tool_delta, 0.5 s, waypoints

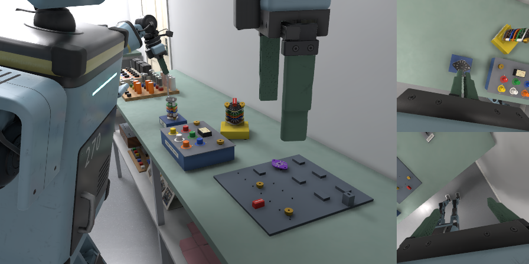R 78 106 326, 0 100 0, -2 0 -100, 110. L -154 291 1434, 29 95 12, 39 0 -92, 7. Base. Camera 547, -2 37 93, 100 4 0

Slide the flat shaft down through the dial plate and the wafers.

R500500500 L504501511501501499493 B500500500
